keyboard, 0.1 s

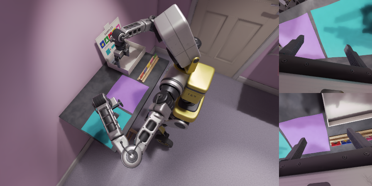R -142 752 689, 0 100 0, 47 0 88, 110. L -193 809 335, 9 98 17, -85 16 -49, 110. Base. Camera 933, -3 87 49, 100 4 0

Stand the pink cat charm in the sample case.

L> d1 f1 w11 i1 e6 j1
